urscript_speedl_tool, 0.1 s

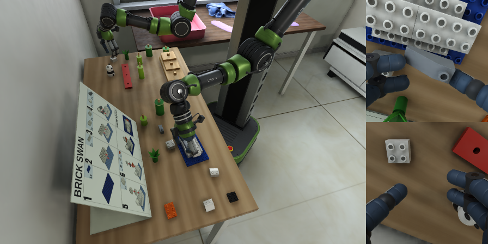R -396 632 1045, 0 100 0, 79 0 -61, 43, tips 0 -31 145, 12 30 147, -12 30 147. L 19 656 433, 0 100 0, 54 0 -84, 38, tips 0 28 129, 12 -29 131, -12 -25 130. Base. Camera 1464, 2 76 65, 100 -2 0

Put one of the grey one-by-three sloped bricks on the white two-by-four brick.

speedl(in_tool([0.000, 0.000, 0.000, 0.00, 0.00, 0.00]), a=5) # right
rq_move(167) # right
set_thumb([0.000, 0.000, 0.000]) # right
set_index([0.000, 0.000, 0.000]) # right
set_middle([0.000, 0.000, 0.000]) # right
speedl(in_tool([0.001, 0.011, 0.008, 0.42, 0.14, -0.25]), a=5) # left
rq_move(208) # left
set_thumb([0.000, 0.000, 0.000]) # left
set_index([0.000, 0.011, -0.007]) # left
set_middle([0.000, 0.000, 0.000]) # left
set_base([0.000, 0.000, 0.00])
